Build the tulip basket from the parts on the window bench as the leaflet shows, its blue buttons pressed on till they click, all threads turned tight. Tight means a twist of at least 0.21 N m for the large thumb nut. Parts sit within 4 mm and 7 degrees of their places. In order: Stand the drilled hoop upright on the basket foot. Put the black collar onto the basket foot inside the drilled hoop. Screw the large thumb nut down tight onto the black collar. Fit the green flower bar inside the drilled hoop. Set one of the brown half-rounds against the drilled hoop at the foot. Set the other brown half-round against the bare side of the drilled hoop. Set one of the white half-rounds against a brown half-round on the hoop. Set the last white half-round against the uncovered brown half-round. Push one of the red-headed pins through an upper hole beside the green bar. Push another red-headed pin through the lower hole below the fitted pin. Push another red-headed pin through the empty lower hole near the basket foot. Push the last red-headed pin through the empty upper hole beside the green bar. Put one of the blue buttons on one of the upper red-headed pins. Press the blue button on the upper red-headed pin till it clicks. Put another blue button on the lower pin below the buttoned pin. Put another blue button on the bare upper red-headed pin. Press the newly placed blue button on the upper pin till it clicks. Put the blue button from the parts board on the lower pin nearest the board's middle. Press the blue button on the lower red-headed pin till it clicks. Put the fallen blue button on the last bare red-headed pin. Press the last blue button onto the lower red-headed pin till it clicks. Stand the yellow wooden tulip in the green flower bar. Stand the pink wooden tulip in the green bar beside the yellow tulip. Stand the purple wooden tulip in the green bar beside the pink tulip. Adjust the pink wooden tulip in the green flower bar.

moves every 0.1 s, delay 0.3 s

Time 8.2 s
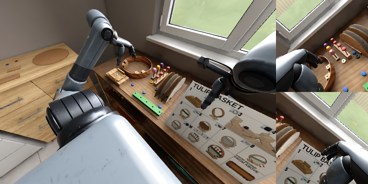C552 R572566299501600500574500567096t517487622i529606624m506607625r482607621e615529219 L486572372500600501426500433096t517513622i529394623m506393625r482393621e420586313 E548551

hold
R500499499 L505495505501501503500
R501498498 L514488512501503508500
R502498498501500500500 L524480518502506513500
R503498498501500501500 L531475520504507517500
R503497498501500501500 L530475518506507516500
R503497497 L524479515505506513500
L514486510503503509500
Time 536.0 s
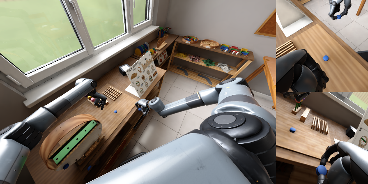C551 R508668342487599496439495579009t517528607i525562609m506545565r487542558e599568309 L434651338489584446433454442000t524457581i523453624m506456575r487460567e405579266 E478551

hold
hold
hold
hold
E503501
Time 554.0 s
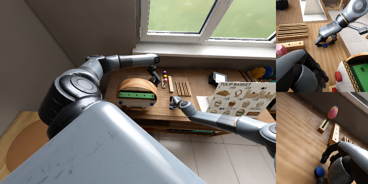C558 R575679332494600503510497599020t517521607i526571609m506544575r487540567e602566252 L532645353464575444409458502000t524456581i524452624m506456575r487460567e453575338 E540558

hold
Rt500504501i499495500
hold
Ri499495500
Rt500503500i499495500
Rt500503500i499495500
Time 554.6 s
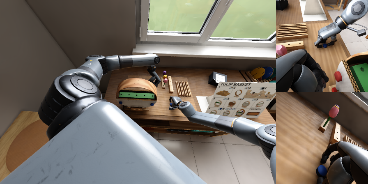C558 R575679332494600503510497599017t517522607i526568609m506544575r487540567e602566252 L532645353464575444409458502000t524456581i524452624m506456575r487460567e453575339 E540558

Rt500503500i499495500
Rt500499501i500499500
Rt501501500i500498499m500500499r500500499
Rt501502499i500497498m500500497r500500497
hold
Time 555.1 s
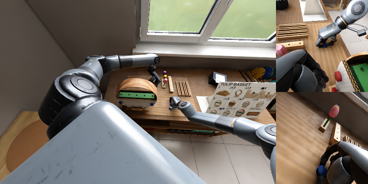C558 R575679332494600503510497599011t517526607i525562609m506544575r487540567e602566252 L532645353464575444409458502000t524456581i524452624m506456575r487460567e453576339 E540558

R500497500t500503499i500496498m500500497r500500497 L500501501
R500491500t500503500m500500497r500500497 L499502501
R500485500m500500497r500500497 L498503501500499500500
R499481498501499499500m500500497r500500497e505480503 L497503501500499499500
R498481496504496496500e507484499 L497503501500499499500
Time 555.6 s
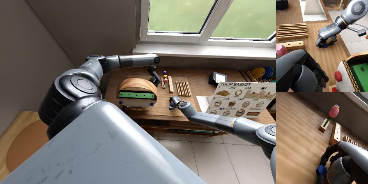C558 R575678332494600503510497599009t517527607i525562609m506544571r487540563e602565252 L532645353464575444409458502000t524456581i524452624m506456575r487460567e453576338 E540558

R495485493509493493500m500500497r500501498e510494491 L497504501500499499500
R492489489513489491500 L497505501499499499500
R490491486516487488500 L497505502499499499500
R488494484518486487500e511520475 L497505501500499499500
R486495483519485487500e509521475 L497506501500499498500
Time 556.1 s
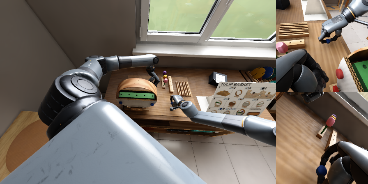C558 R574669330501599513502487599009t517527608i525562609m506544567r487541559e607559249 L531647354467575443409460500000t524456581i524452624m506456575r487460567e452576338 E540558

R486497482520485486500e504518483 L496506501499499498500
R485498481520485486500e501516488 L495507501499499499500
R484499480519485486500e500520485 L495507501500498499500
R482499480519485486500e498520487 L496507501500498498500
R479499479520485486500e494517494 L496507500499499498500
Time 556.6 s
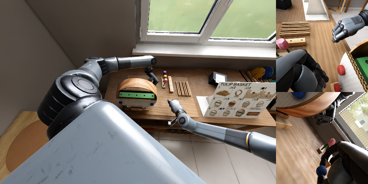C558 R567665323516586548469458585009t517527608i525562609m506544566r487541559e611568239 L529651355470575441407462499000t524456581i524452624m506456575r487460567e451578337 E540558

R476499478520486486500e492519494 L496507500499499498500
R471499479520487486500e491523492 L496506501
R466498480520487486500 L496505500500499499500
R459496484520487486500 L497505499499499499500
R452495490520488485500 L497505499499499499500
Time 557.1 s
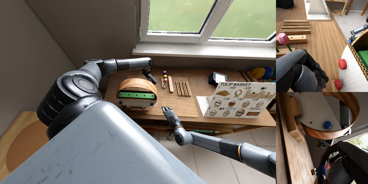C558 R556664312518557580436444553009t517527608i525562609m506544566r487541559e608580234 L527655355474575440406465497000t524456581i524452624m506456575r487460567e449580336 E540558

R450496497519489485500 L497504499500499499500
R452496505517490485500 L497503499500499499500
R460497512514492487500 L498503499
R472498518510494491500 L498503498500500499500
R485498516506496495500
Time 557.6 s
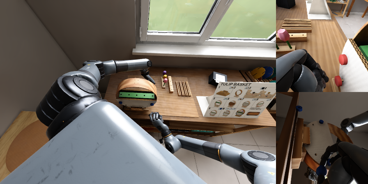C558 R531660307508519598413452516009t517527608i525562609m506544566r487541559e596590239 L525657355476575439406467496000t524456581i524452624m506456575r487460567e448580335 E540558

R494499508502498498500
hold
L500500499
hold
hold
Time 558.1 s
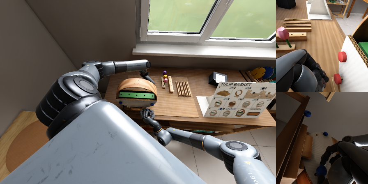C558 R520658314501504600407462502009t517527608i525562609m506544566r487541559e589592244 L525658354477576439405468496000t524456581i524452624m506456575r487460567e447581334 E540558

hold
hold
hold
R501500499 L501500499
hold
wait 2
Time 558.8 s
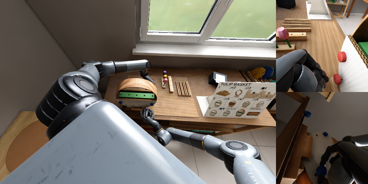C558 R520658314501505600408462503009t517527608i525562609m506544566r487541559e590592244 L525658354477576439405468495000t524456581i524452624m506456575r487460567e447581334 E540558

R499500503 L498497494
R499499507 L497496489
R499498508 L497497489
R499498507 L498499491
R500499505 L500500495
hold
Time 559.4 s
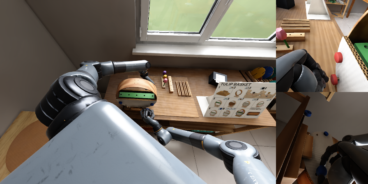C558 R520658316501505600408462503009t517527608i525562609m506544566r487541559e589592245 L524657351477576439405468495000t524456581i524452624m506456575r487460567e444580334 E540558

R500500500
hold
hold
Rt501503498i500496499m500500499r500501499
R500500500500499500500
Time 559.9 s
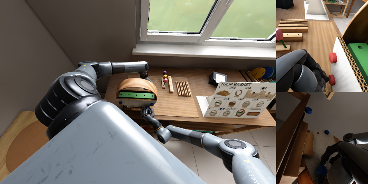C558 R520658317501505600408462503009t517527608i525562609m506544566r487541559e588592245 L524657349477576439405468495000t524456581i524452624m506456575r487460567e443580333 E540558

R501500501
R501500503499499500500
R501499503e502500498
Re502502495
R499499501
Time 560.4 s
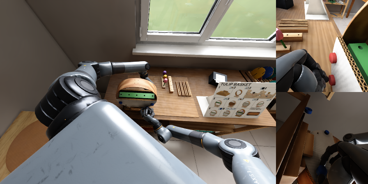C558 R520658318500505600408462502009t517528607i525563610m506544565r487542558e589591246 L524657349477576439405468495000t524456581i524452624m506456575r487460567e443580333 E540558

hold
R499500501
R499502501
R500502501
R502501501
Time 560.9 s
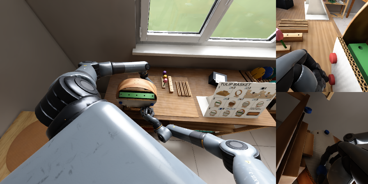C558 R520658318499506600408462502009t517528607i525563610m506544565r487542558e589592244 L524657349477576439405468495000t524456581i524452624m506456575r487460567e443580333 E540558

R502499500
R501498500
R500499502
R500500503
R499500502
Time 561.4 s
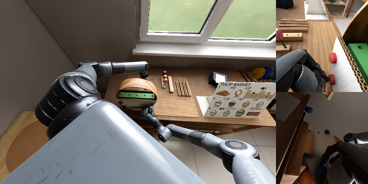C558 R520658318499506600408462502009t517528607i525563610m506544565r487542558e589592244 L524657349477576439405468496000t524456581i524453624m506456575r487460567e443580333 E540558

hold
hold
R500500500
hold
Rt500501499
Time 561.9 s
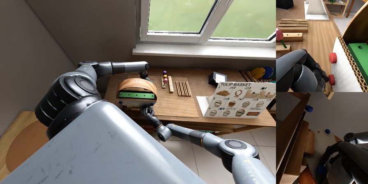C558 R520658319500506600407462502009t517528607i525563610m506544565r487542558e588592245 L524657349477576439405468495000t524456581i524453624m506456575r487460567e443580333 E540558

hold
hold
Rt500501500i500498499
Rt501500500i500499500
Rt500499500i500501500
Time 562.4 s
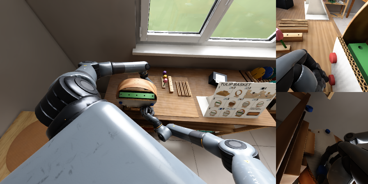C558 R520658319500506600408462502009t517528607i525563610m506544565r487542558e588592245 L524657349477576439405468495000t524456581i524453624m506456575r487460567e443580333 E540558

Rt500498500i500502500
Rt500497500i500502500
Rt500497500i500503499
Rt500495500i500507499m500500504r500499503
Rt500497500m500500506r500498506
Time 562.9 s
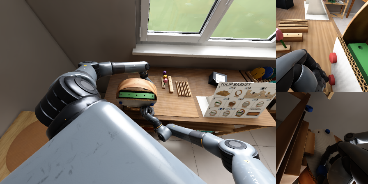C558 R520658319500506600408462502012t517526607i526565610m506544565r487542558e588592245 L524657349477576439405468495000t524456581i524453624m506456575r487460567e443580333 E540558

Ri500503500m500499507r500498506
Rm500500505r500499505
R500500496m500500503r500500503
R499500491m500500502r500500502
R503501489
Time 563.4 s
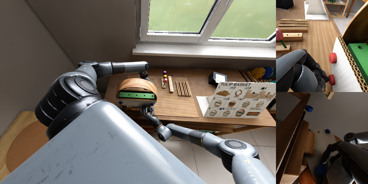C558 R520658319500506600408462502019t517522607i526571609m506543573r487540564e588592245 L524657349477576439405468496000t524456581i524453624m506456575r487460567e443580333 E540558

R511502492m500500501r500500501
R514503497
R513503501
R510502503 L499500499
R505501504 L499501497
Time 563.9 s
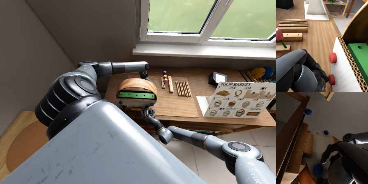C558 R524659316500506600408462502019t517522607i526571609m506543575r487540567e591592243 L524657349477576439405468495000t524456581i524453624m506456575r487460567e443580333 E540558

R501500506 L499502494
R500499508 L499502492
R501499511i500502502 L499503490
R502500513 L499504487
R503500514i500504504 L498504485
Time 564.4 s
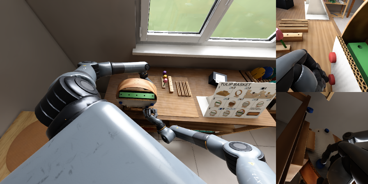C558 R526660317499506600408462501018t517522607i526569607m506544575r487540567e591591243 L524657349478576439405468495000t524456581i523453624m506456575r487460567e442580333 E540558

R503499515i500505505 L498505484
R504498515i500505507
Ri500506508
Ri500506509
Ri500507509 Li500499500
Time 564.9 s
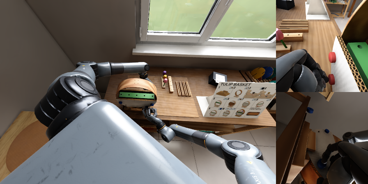C558 R525660318497506600408462499018t517522607i526569604m506544575r487540567e590591244 L523658349478577440405468493000t524456581i523453624m506456575r487460567e441580333 E540558

Ri500508509
Ri500509509
R504498517i500509510 L499505484i500498501
R504498518 L498505483
R505498519 L498505482
R505498521i501510509 L498506481
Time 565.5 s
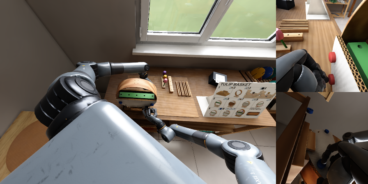C558 R525660318496506600408461499018t517522607i526569606m506544575r487540567e590591244 L523658349478577440405468493000t524457581i523454623m506456575r487460567e441580333 E540558

Ri501511509
L499506480
hold
Ri501511509
R500500500500500500500i501512509 L500500500500500500500
hold
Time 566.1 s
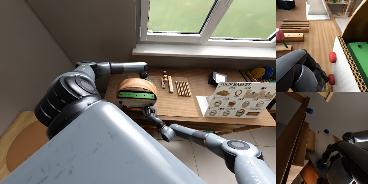C558 R525660318496506600408461498018t517522607i526569606m506544575r487540567e590591244 L523658349479578441405469493000t524456581i523453624m506456575r487460567e441580333 E540558

hold
Ri500503501 Li500501500
Ri500502501 L499501498
Ri500501500
Ri500499499 Li500502499
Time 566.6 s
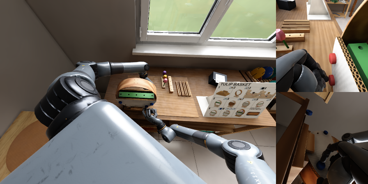C558 R525660317495506600408461497022t517522607i527577613m506544575r487540567e590591244 L524657350479578441405469492000t524456581i524451624m506456575r487460567e441579333 E540558

Ri500498499
Ri500498499 Li500502499
Ri500497499
hold
Ri500497499
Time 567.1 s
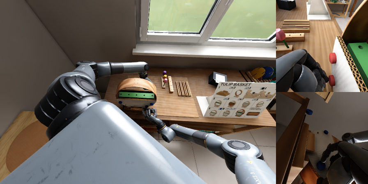C558 R525660317495506600408461498021t517522607i526575611m506544575r487540567e590591244 L524658350479578441405469492000t524456581i523453623m506456575r487460567e441580333 E540558

Ri500498500
Ri500498500
hold
R500499500500501500500 L500500500
R501498492501503499500i500499500 L500501507497501500500i500499501
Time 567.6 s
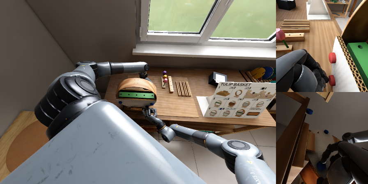C558 R525660317495506600408461498019t517522607i526572609m506544575r487540567e590591244 L523658349479578441405469492000t524456581i523454623m506456575r487460567e441580333 E540558

R500496484501506499500i500499500 L501499515496502500500
R496492480500508501500 L503494516501503499500
R491489481499508502500i500501500 L504489512506502498500
R489489483499508502500i500501500 L503488509507501498500
R491491487500507502500 L502490507506501498500
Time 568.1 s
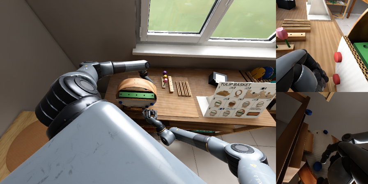C558 R525658312503506600408461505019t517522607i526570609m506544575r487540567e593592239 L524657354478577440405469496000t524456581i524452624m506456575r487460567e445580334 E540558

R495495493 L502494504
hold
hold
hold
B500500501
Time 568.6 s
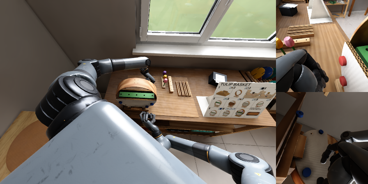C558 R521654306512507599410459514019t517522607i526571609m506544575r487540567e594595235 L525653358479582447404472495000t524456581i524452624m506456575r487460567e444578335 E540558

B500500508
B500500520
L499500500 B500500536
R498499501 B500500549
L497500501 B500500559
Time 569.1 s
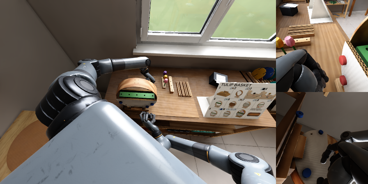C558 R521655306512506599410459514019t517522607i526571609m506544575r487540567e594595235 L525653358479582447404472495000t524456581i524452624m506456575r487460567e443578335 E540558

B500500565
B500500571
B500500574
B500500576
B500500574
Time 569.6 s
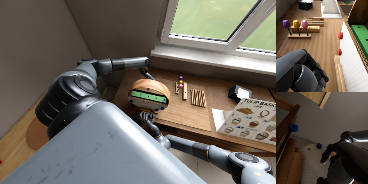C558 R521654306512506599410459514019t517522607i526571609m506544575r487540567e594595235 L525653358479582447404472495000t524456581i524452624m506456575r487460567e443578335 E540558

B500500569
B500500562
B500500552
B500500541
L501500499 B500500528
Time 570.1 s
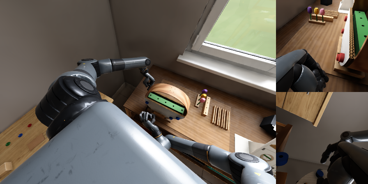C558 R521654306512507599410459514019t517522607i526571609m506544575r487540567e594595235 L525653358479582447404472495000t524456581i524452624m506456575r487460567e444578334 E540558

R501500500 B500500515
R502500499 L502500499
hold
hold
hold
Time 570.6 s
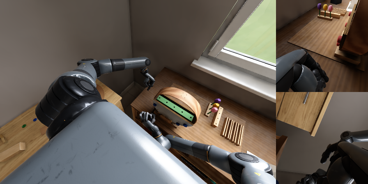C558 R522654306512507599410459514019t517522607i526571609m506544575r487540567e595595235 L525653357479582447404472495000t524456581i524452624m506456575r487460567e444578334 E540558

hold
R501501499495501502500t500499501i500501500
R503503498489502504500
R505505497483504505500t500499500
R505506496479505506500
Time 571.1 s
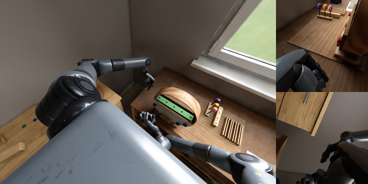C558 R522655306513510599410458515019t517522607i526572609m506544575r487540567e595594234 L525653357479582447404472495000t524456581i524452624m506456575r487460567e444578334 E540558

R505506496477505507500
R506506497475505508500
R506506498474505509500e513488495
R506507497475505509500e511488497
R507506497475506508500e510489497
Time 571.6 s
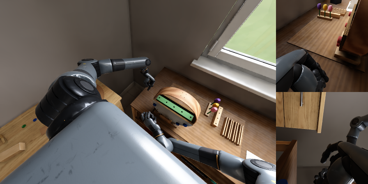C558 R525659304517549586418459540020t517521607i526572609m506544575r487540567e602590229 L525653358479582447404472495000t524456581i524452624m506456575r487460567e444578335 E540558

R507505498475506508500e509488501
R506505498474505508500e508484507
R507506499474505508500e507480514
R507507499476505508500e505479518
R506508499478505507500
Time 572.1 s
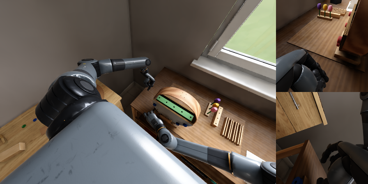C558 R528664302514585551429473565020t517521607i526572609m506544575r487540567e608583230 L525653358479582447404472495000t524456581i524452624m506456575r487460567e444578335 E540558

R505510499483504505500
R504512500488503503500
R503508500493502502500
hold
hold
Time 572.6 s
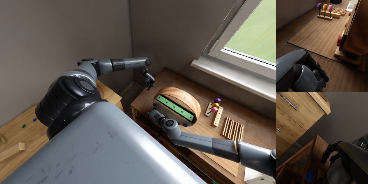C558 R531669300506599516436491577020t517521607i526572609m506544575r487540567e609574238 L525653357479582447404472495000t524456581i524452624m506456575r487460567e444578335 E540558

hold
hold
R499507500501498499500
R499514500501495499500
R499515499501495499500
R500512500501496499500
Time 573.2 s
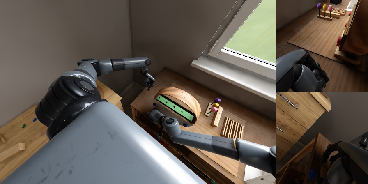C558 R531671300506599515436492576020t517521607i526572609m506544575r487540567e608575239 L525653358479582447404472495000t524456581i524452624m506456575r487460567e443578335 E540558

R499510500
R500509500
R500508500
R500507500
R500504500
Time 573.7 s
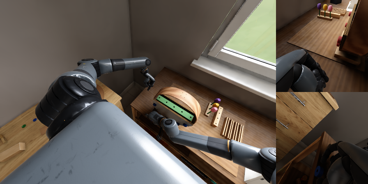C558 R531678300506599516431492572020t517521607i526572609m506544575r487540567e606580237 L525653358479582447404472495000t524456581i524452624m506456575r487460567e443578335 E540558

hold
R500500500
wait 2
R500501501500499500500
R500501501501499499500
R500501501501499499500
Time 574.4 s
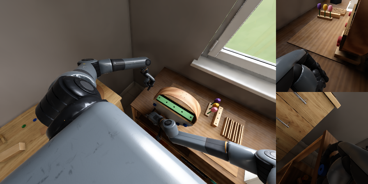C558 R531680300506599516431492572020t517521607i526572609m506544575r487540567e605582237 L525653358479582447404472495000t524456581i524452624m506456575r487460567e443578335 E540558

hold
hold
Rt500505501i499495500
hold
Rt500504500i499495499
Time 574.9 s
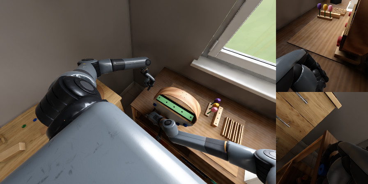C558 R531680300507598517430493571021t517521607i526572609m506544575r487540567e605582237 L525653358479582447404472495000t524456581i524452624m506456575r487460567e444578335 E540558

Ri500495500
Rt501502500i500495500
Ri500495500
Rt501503500i500495500
Ri500499500
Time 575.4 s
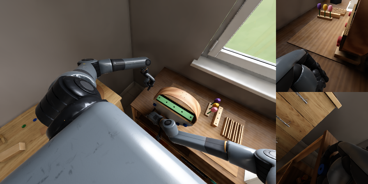C558 R531680300507598517430493571012t517525607i526564609m506544575r487540567e605582237 L525653358479582447404472495000t524456581i524452624m506456575r487460567e443578335 E540558

Rt501501500i500498499m500500499r500500499
Rt501502499i500497498m500500497r500500497
R499497500
R499491500t500503499i499495498m500500497r500500497e503491505
R500486500t500502500i500496499m500500497r500500497e505486506
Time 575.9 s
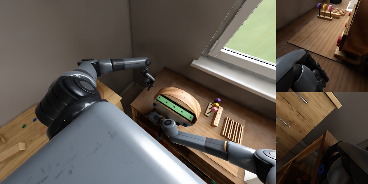C558 R531680300507598517430492571009t517527607i525562609m506544574r487540565e605582237 L525653358479582447404472495000t524456581i524452624m506456575r487460567e443578335 E540558

R501484500t500501500i500497499m500500497e506486505
R502482495501501498500r500501498e508485502
R505480487503503495500e511484497
R512484475507506492500e512491486
R521494461510510488500e512504472
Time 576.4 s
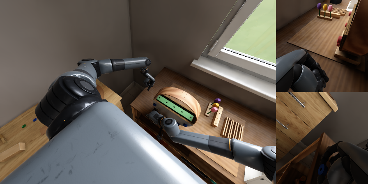C558 R531673299508598517431493572008t517528608i525562609m506544569r487541561e607575239 L525653357479582447404472495000t524456581i524452624m506456575r487460567e443578334 E540558

R528501453512514485500e509515463
R534505451513516484500
R539506454513518485500t501502499i500496498m500500499e501525446
R543506458513521486500r500500499
R547505463512523487500t501503499i500495498m500501498
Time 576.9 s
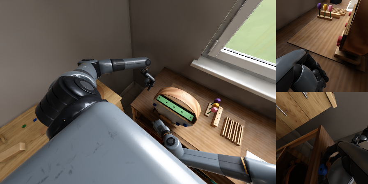C558 R544669280534589531445492583008t517528608i525562609m506544569r487541561e613578224 L525653358479582447404472495000t524456581i524452624m506456575r487460567e444578335 E540558

R550503468511523489500t500503499m500501498r500501498e496509466
R553500474509524489500e497505474
R555498480507525490500i500496498m500500499e498502478
R557495486505526490500e499500483
R559493490503526490500e499499487
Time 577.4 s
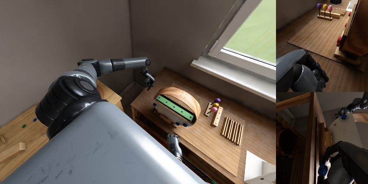C558 R571670262564572526481482596009t517528608i525561609m506545566r487542559e612585201 L525653358479582447404472495000t524456581i524452624m506456575r487460567e444578335 E540558

R556494494500525489500e499501493
R552496496498523489500e498503498
R542502498497519490500e496507503
R530511499497513492500
R517513499498508495500
